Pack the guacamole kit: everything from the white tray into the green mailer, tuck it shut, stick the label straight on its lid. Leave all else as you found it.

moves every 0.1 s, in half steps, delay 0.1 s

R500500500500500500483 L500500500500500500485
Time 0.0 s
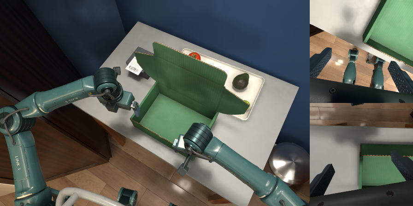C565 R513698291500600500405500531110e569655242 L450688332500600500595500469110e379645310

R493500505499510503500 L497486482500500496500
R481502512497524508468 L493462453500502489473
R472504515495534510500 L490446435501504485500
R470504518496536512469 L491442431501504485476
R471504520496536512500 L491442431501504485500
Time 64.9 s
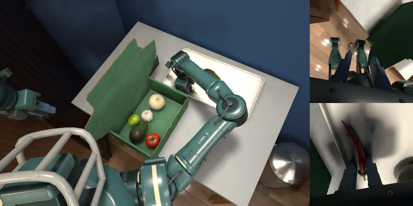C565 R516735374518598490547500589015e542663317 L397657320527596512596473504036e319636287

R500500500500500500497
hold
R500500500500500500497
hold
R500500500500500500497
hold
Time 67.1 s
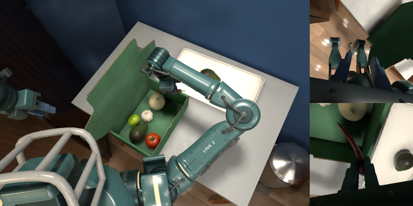C565 R497699352521598499504500600011e545650308 L397657320527596512596473504036e319636287

R473560470500484500500
R486586486500492500500
R496602495
R500608500e501532515
R500604500e498528516
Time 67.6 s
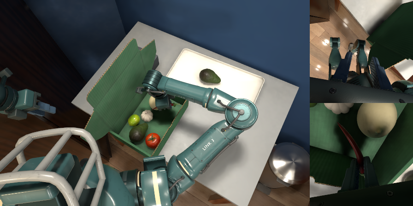C565 R493723348521598501496500600011e546657311 L397657320527596512596473504036e319636287

R500580500e497522514
R500552500501500502513
R500526500
hold
hold
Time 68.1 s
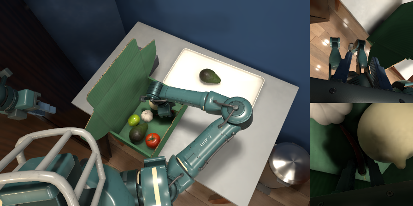C565 R493735347521598501496500600024e545661313 L397657320527596512596473504036e319636287

R500492500
R500454500
R500412500
R500394500
R503396503e498462484
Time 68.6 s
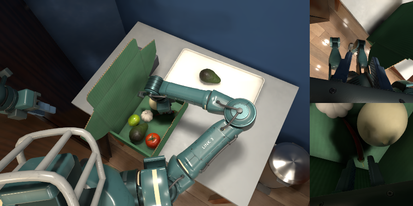C565 R493720347520598502496499600024e546656310 L397657320527596512596473504036e319636287

R511408513497502499500
R524426523499508498500
R542454542500514500500
R559476559500518500508
R569492568500520500500
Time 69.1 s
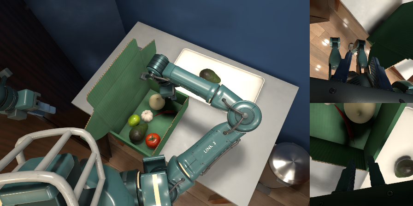C565 R502703356520598499505500600028e547652308 L397657320527596512596473504036e319636287

R575498572500520500540
R576502576499522498538e489500515
R576504576501522497540e483498522
R574512575502522499540e480502525
R573524573502522499532
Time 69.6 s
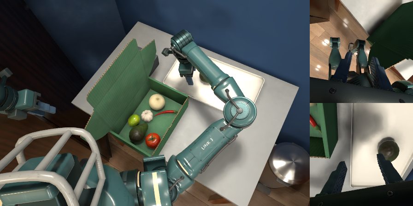C565 R522703376519598494526501597068e543653312 L397657320527596512596472504036e319636287

R570538570501522497500
R563546564501522497500
R538534539
R512514515502504499500
hold
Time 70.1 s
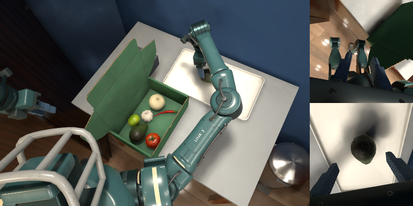C565 R535711389518598491540501592091e537657320 L397657320527596512596473504036e319636287

hold
R500500500
hold
hold
R502500499
hold
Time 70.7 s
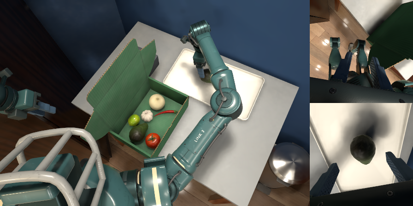C565 R535711389519598492539500592091e538657320 L397657320527596512596473504036e319636287

R500500500
hold
hold
R508534499
R516568498500500500497
R520582497
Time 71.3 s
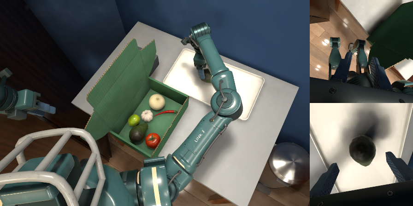C565 R536716389519598492539500592091e538658320 L397657320527596512596472504036e319636287

R516576496500500500497
R510562494500500500497
R509546495
R506524498502500499497
hold
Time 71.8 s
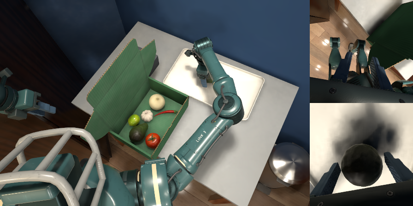C565 R540733387519598492539500592082e541666319 L397657320527596512596473504036e319636287

R500498500500500500497
hold
R498500501500500500497
hold
R500500500500500500497
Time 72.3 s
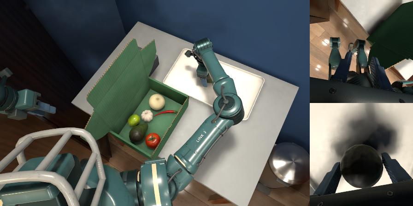C565 R539733387519598492540500592076e541666319 L397657320527596512596473504036e319636287

hold
R500500500500500500497
hold
R500500500500500500497
hold
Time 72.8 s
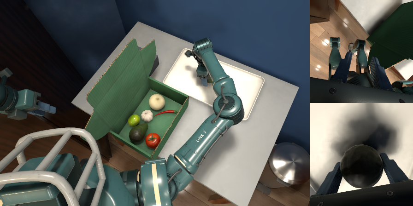C565 R539733387519598492540500592067e541666319 L397657320527596512596473504036e319636287

R500500500500500500497
hold
R500500500500500500497
hold
R500500500500500500497
R500500500500500500497
R500500500500500500497
R500500500500500500497
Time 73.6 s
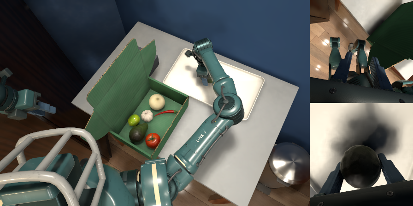C565 R539733387519598492539500592062e541666319 L397657320527596512596473504036e319636287

R500500500500500500497
R500500500500500500497
R500500500500500500497
R500500500500500500497
R500496500500500500497
R500478500
R500454500500500500497e499476496
R500424500
R497402497500502500500
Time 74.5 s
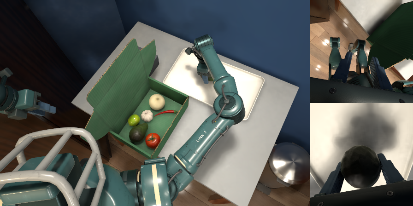C565 R540724387519598492539500592062e541662319 L397657320527596512596473504036e319636287

R486402486500508500500
R473414474500514500497
R456430457500524500500
R442444443500532500500
R432460434498536501500e515480471
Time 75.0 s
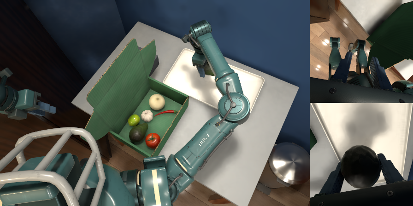C565 R530702379517598489555499584062e543654313 L397657320527596512596473504036e319636287

R428474429498538501500e513484473
R425486426498538501500e513490478
R424494424498538501500
R422498425498538501500
R422500425498538501500
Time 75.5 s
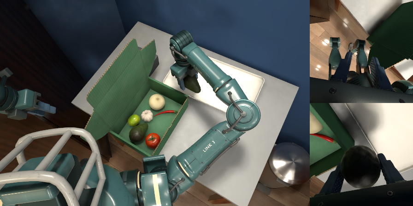C565 R510698359513598484580499560062e546651307 L397657320527596512596473504036e319636287

R421500423499538503500
R422500425499538503500e501488491
R423502427498538501497e496482495
R427508432498536501500e495484498
R438528444498528501500
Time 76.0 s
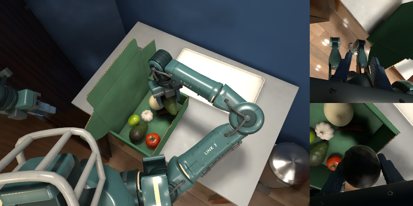C565 R490699339506598481596499529062e546648305 L397657320527596512596473504036e319636287

R455550460498520501500
R474576476499512503500
R489596489499506503500
R497606497e500530517
R498602501e499536520
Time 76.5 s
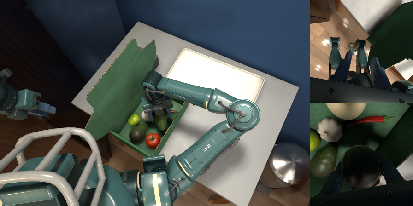C565 R483720333504598479598500518062e546654309 L397657320527596512596473504036e319636287

R498578501e503544518
R500552500502500499513e502530512
R500526500
hold
hold
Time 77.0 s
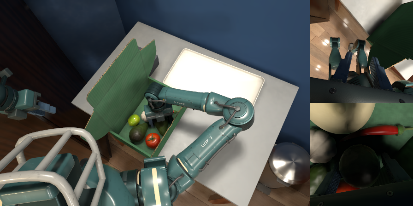C565 R483733333504598480598499519075e546660312 L397657320527596512596473504036e319636287

R500492500
R500460500
R500424500
R500408500
R500406500498500501497
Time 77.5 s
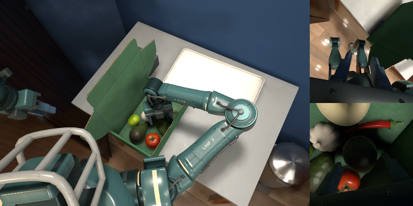C565 R483719333504598480598500519075e547656309 L397657320527596512596473504036e319636287

R500408500e497466486
R499414498500500500497e495466487
R499446498e495480493
R500482500499500498497
hold
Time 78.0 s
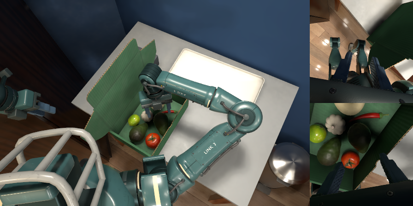C565 R483702333504598480598500519066e546650307 L397657320527596512596473504036e319636287

R500502500498500501497
hold
R502500499500500500497
hold
R500500500500500500497
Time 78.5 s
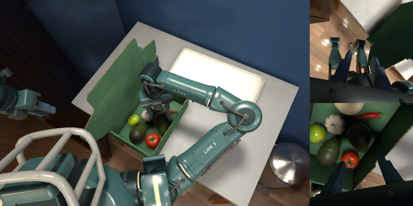C565 R483702333504598480598500519060e546650307 L397657320527596512596473504036e319636287

hold
R500500500500500500497
R500500500
R500500500500500500497
hold
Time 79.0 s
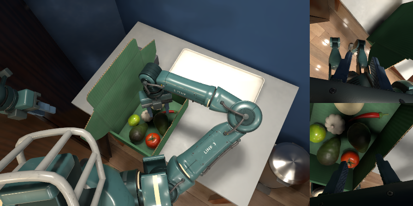C565 R483702333504598480598500519051e546650307 L397657320527596512596473504036e319636287

R500500500500500500497
hold
R500500500500500500497
hold
R500500500500500500497
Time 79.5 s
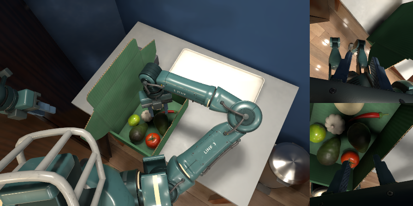C565 R483702333504598480598500519045e546650307 L397657320527596512596473504036e319636287

hold
R500500500500500500497
hold
R500500500500500500496 B499499498
B497496493
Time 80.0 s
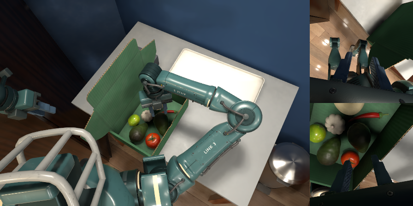C565 R483702333504598479598500519035e546650307 L397657320527596512596472504036e319636287

B493490484
B489484475
B485479466
B482475458
B480471452
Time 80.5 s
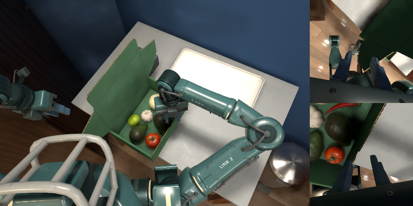C565 R502702321502598479600500508035e562650289 L415657318528596509596472494036e334636293

B478468448
B476467445
B475466443
B475466443
B476468445
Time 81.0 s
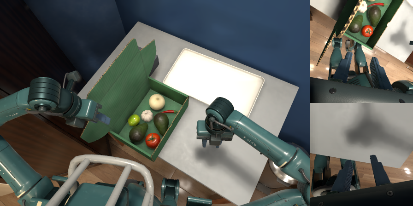C565 R536702293497598479599500487035e587650249 L450657308529596503593473474036e366636301

B478470449
B480473454
B483476461
B486480468
B490486476
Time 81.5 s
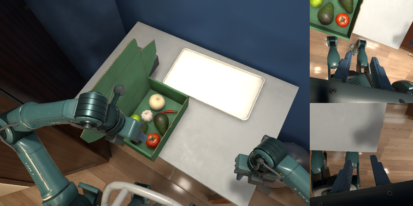C565 R557702266494598480596500471035e601650214 L475657294529596498587473459036e391636302

B494492486
B498497495
hold
hold
hold
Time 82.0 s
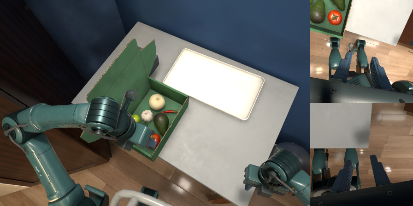C565 R560702262493598480595500469035e602650209 L478657292529596498586473457036e394636301

hold
R481500535508488503500
R464502569515474505500
R457502583517470506500
R456500581517470506500
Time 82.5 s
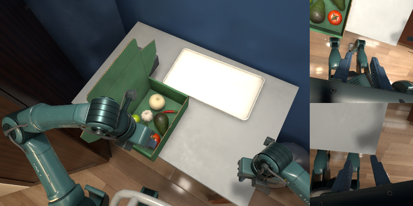C565 R554702274493599487598505483035e599648218 L478657292529596498586473457036e394636301

R456500581519470505500
R454502582520470507500e475492557
R454502582520470507500
R457500583519470505500
R457500583520470507500
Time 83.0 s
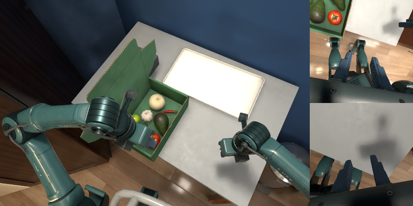C565 R542702296489599502599511513035e592647235 L479657292529596498586473457036e394636301

R456500581520470507500
R456500581519470505500
R456500581517470506500
R454500582518470508500
R454500580520470507500e465516548
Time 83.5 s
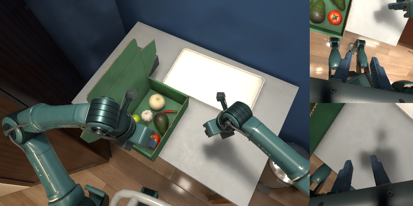C565 R530702318480597513590513542035e584651249 L479657292529596498586473457036e394636301

R455500579520470507500e461514545
R455500579519470505500
R455500579519470505500
R456498581520470507500
R456498581520470507500
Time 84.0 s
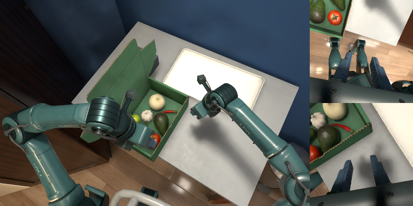C565 R517702340469592522573508568035e571656262 L479657292529596498586473457036e394636301

R455500579519470505500
R455500577519472505500
R458500574517474506500
R475500546512482504500
R491500516
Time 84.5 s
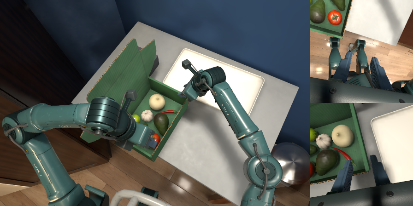C565 R507702358458587526555501583035e555663272 L479657292529596498586473457036e394636301

hold
hold
hold
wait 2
R501500502
hold
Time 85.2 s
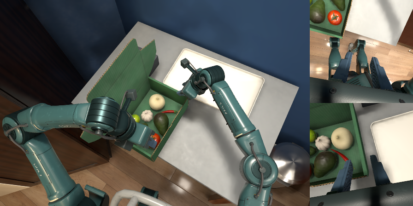C565 R507702358458587527554500584035e553664273 L479657292529596498586473457036e394636301

R498500501
hold
hold
R485528510
R469554518500500500496
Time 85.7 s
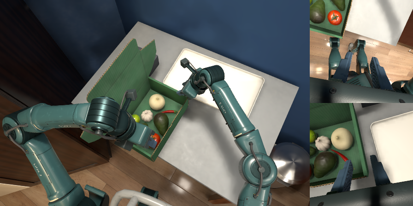C565 R505704359458587527554500584035e551665274 L479657292529596498586473457036e394636301

R467558519
R476544516500500500495
R479540512
R481540512
R488526509
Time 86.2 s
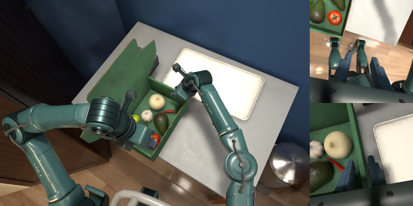C565 R498717364458587527554500584026e542673277 L479657292529596498586473457036e394636301

hold
hold
R499500498500500500474
hold
hold
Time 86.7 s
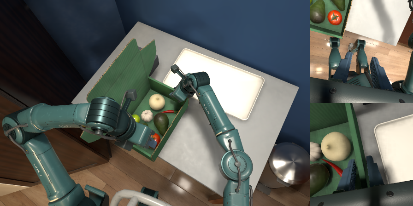C565 R498718364458587527554500584013e541673277 L479657292529596498586473457036e394636301

hold
hold
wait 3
R518498485500510500500
R535498467500520500500
R551498455500528500500
